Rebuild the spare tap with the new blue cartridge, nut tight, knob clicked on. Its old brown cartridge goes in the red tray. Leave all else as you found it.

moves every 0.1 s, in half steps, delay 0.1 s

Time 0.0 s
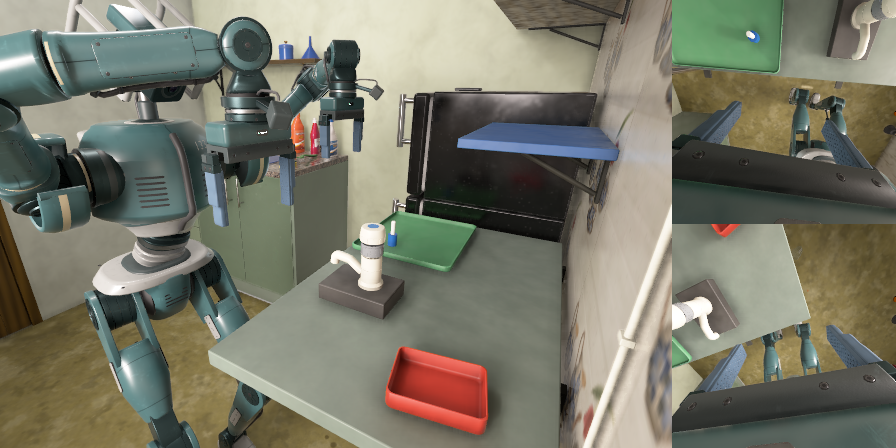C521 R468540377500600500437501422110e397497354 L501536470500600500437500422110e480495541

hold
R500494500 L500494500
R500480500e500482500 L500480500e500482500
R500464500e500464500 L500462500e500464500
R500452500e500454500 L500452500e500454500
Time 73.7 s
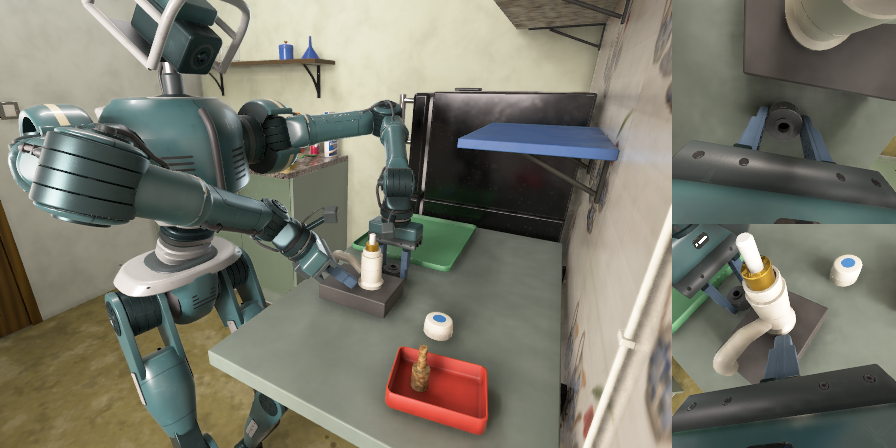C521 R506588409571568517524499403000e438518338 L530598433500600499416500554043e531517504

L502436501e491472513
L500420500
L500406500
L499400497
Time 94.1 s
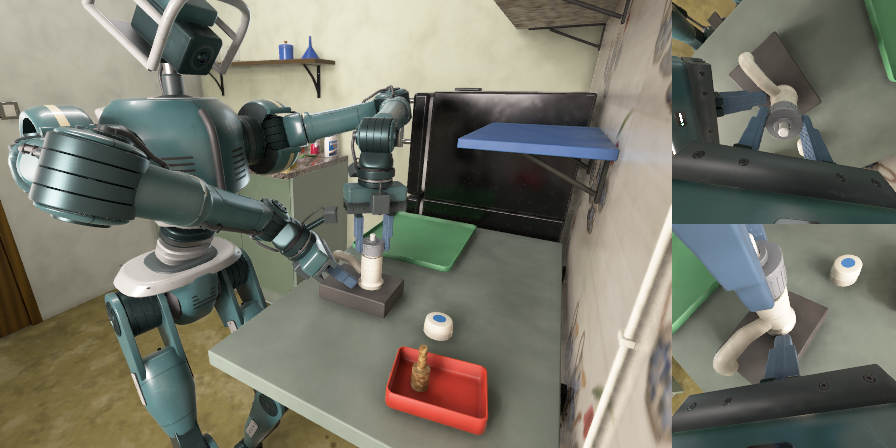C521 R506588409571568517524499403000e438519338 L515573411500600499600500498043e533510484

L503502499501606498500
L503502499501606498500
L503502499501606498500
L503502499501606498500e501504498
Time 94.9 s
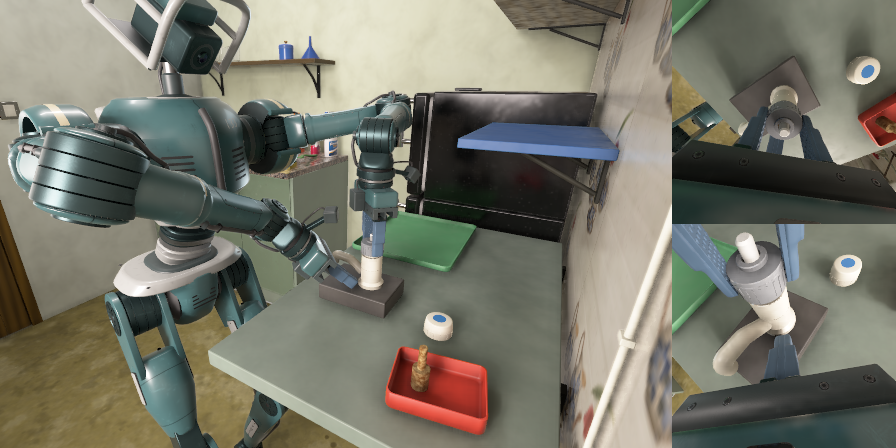C521 R506588408571568517524499403000e438518338 L515573411500600500517500401043e533513484

hold
hold
hold
L503502499500532500500
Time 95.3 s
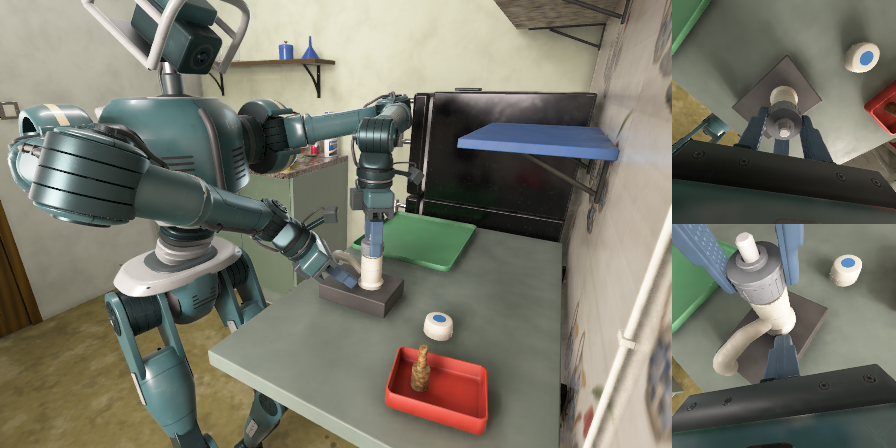C521 R506588408571568517524499403000e438518338 L515573411500600500512500401043e533513484

L503502499500564500500e499496502
L503502499500580500500
L503502499500580500500
L503502499500580500500
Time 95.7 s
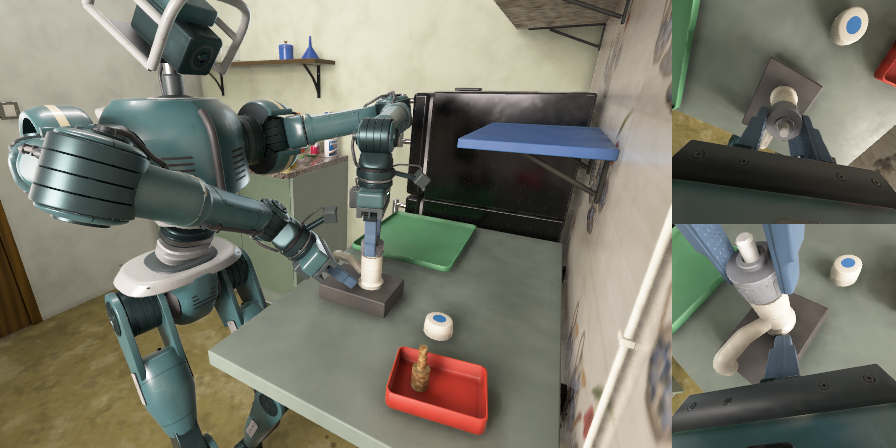C521 R506588409571568517524499403000e438519338 L515573411500600500462500408043e533513484

L503502499500574500500
L503502499500548500500
hold
hold
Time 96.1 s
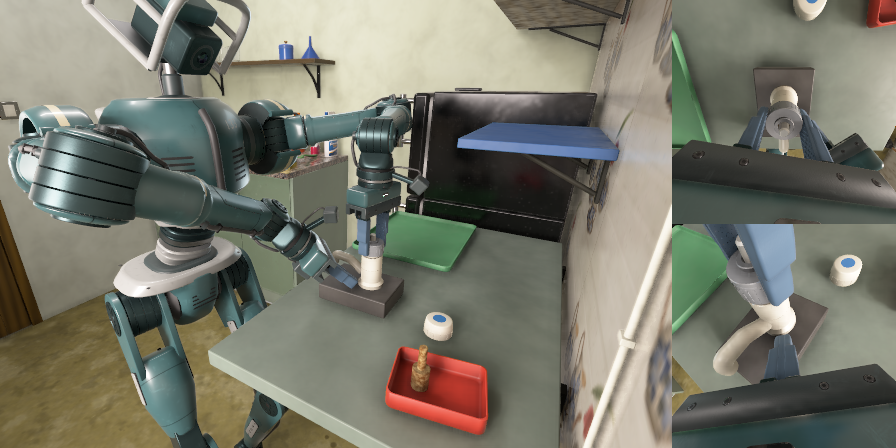C521 R506588408571568517524499403000e438519338 L515573411500600500432500427043e534514484

L503502499500500500500
L503502499500506500500
L503502499500532500500
L503502499500562500500e500498500
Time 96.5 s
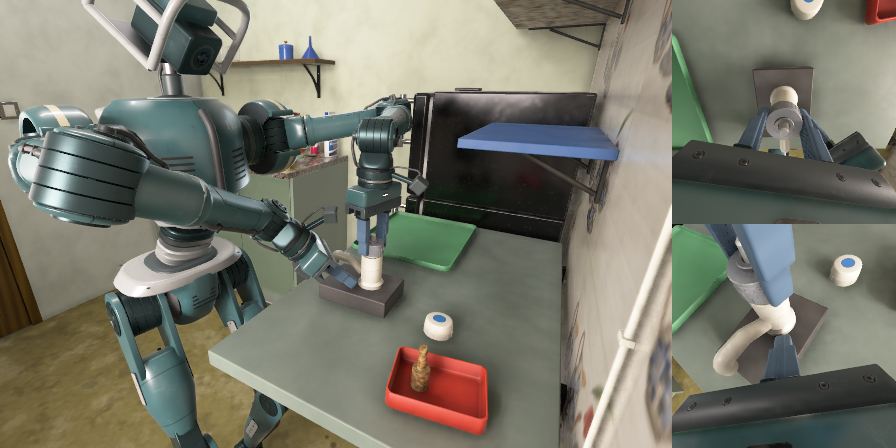C521 R506588409571568517524499403000e438519338 L515573411500600500425500434043e534515484

L503502499500578500500
L503502499500580500500
L503502499501580498500
L503502499501576498500
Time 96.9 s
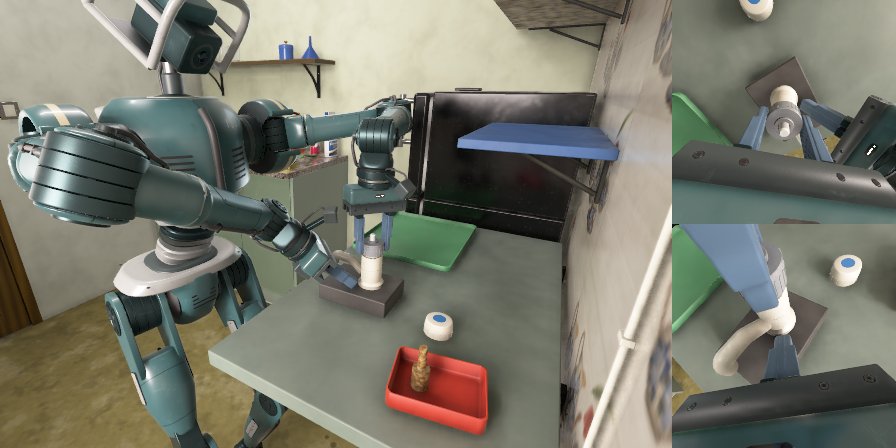C521 R506588409571568517524499403000e438518338 L515573411500600499401500483043e534515484

L503502499500550500500
L504502501503522499506
L503502499501508498500
hold
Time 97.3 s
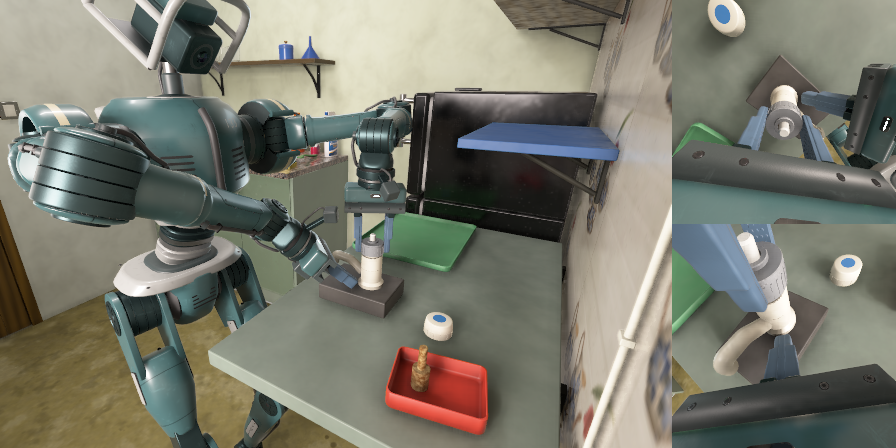C521 R506588408571568517524499403000e438518338 L515573411500600500400500504044e534516484

hold
L503502499500502500500
hold
hold
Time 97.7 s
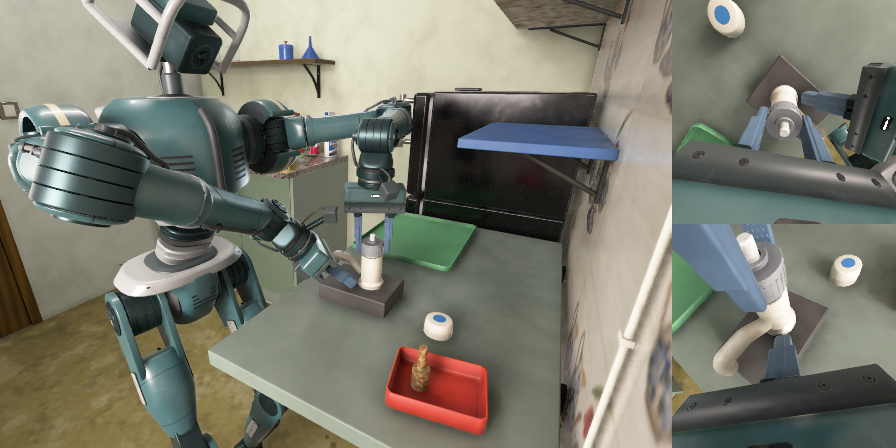C521 R506588408571568517524499403000e438518338 L515573411500600499400500505044e534516484

L503502499500502500513
L503500499
hold
hold
